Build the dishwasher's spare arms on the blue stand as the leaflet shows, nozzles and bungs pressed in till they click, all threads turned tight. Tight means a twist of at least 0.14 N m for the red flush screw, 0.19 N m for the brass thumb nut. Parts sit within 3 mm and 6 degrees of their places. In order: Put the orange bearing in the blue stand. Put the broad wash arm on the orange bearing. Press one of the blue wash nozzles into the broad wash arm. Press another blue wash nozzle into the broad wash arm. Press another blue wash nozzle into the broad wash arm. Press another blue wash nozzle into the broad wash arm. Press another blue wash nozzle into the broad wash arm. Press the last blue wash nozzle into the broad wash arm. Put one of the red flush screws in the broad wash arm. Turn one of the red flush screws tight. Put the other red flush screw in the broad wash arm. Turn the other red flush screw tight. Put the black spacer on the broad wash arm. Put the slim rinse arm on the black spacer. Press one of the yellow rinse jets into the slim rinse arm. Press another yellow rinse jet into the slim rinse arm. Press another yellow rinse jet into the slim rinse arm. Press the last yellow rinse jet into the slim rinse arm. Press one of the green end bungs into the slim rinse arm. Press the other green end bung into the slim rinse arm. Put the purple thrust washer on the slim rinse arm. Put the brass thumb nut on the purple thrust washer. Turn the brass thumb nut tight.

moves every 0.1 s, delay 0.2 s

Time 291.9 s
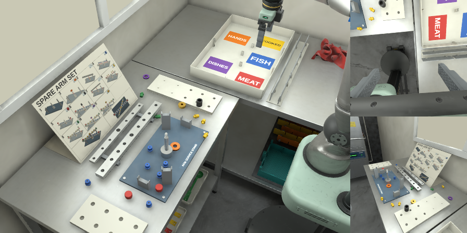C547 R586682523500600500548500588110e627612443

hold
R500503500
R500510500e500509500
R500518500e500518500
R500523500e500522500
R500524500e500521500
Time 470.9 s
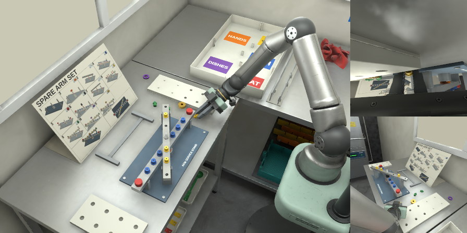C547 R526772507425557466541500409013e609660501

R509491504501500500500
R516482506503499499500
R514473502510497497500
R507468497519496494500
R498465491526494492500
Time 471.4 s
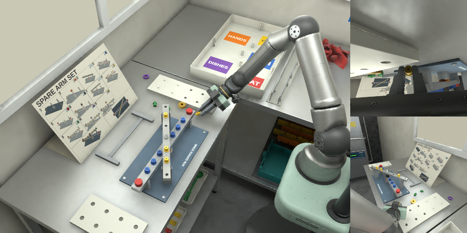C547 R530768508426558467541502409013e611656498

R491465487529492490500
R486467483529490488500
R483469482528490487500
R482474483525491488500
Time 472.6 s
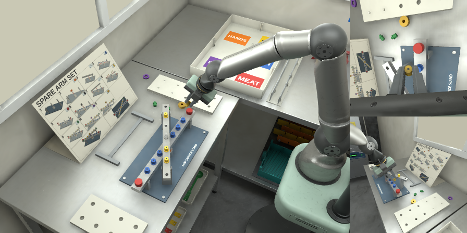C547 R514735489465590528582543463013e603631442

R471503473522490479500
R473508475520490478500
R476509478517492480500
R481508481513494485500
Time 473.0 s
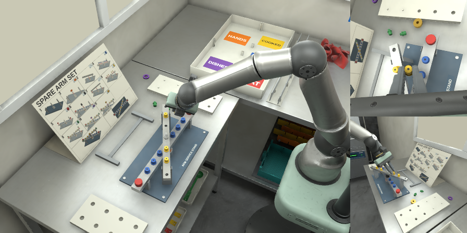C547 R502734478485583554597524490013e586638431

R487506486508496490500
R494503494504498495500
hold
hold
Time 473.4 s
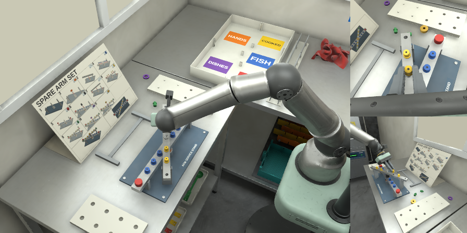C547 R493738470498572569600501502013e572649423

hold
R500506500
R500511500499500500500
R500511500
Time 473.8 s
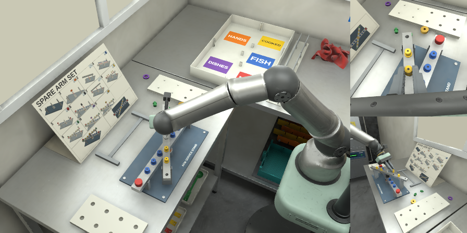C547 R493738469498572570600500503013e571650422

R500507500
R500505500
R500504500
hold
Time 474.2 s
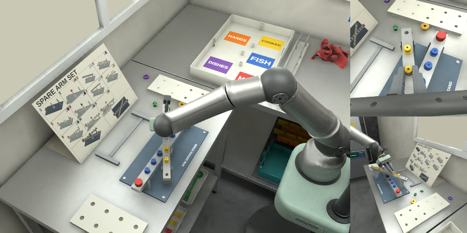C547 R493742469498572569600500503013e570651422

hold
hold
R500504500499500500500
R500508500
R500511500499501500500
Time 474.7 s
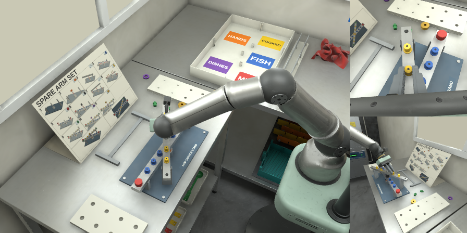C547 R493743469498572569600500503013e570652422

R500514500498501500500
R500514500
hold
hold
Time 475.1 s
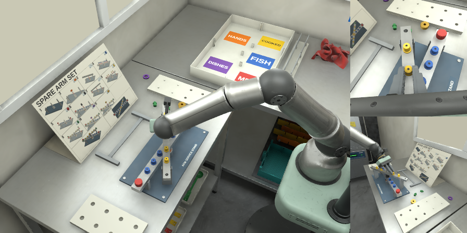C547 R493744470499572569600501501013e569652422

R500507500498499499500
R499502500499499499510
R500500500499500500509
R500500500499500500500
hold
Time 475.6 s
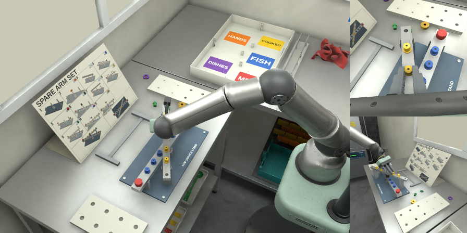C547 R493744469499572569600500502019e569652422

R499499499
R500491496
R500482495
R498479504498500500500
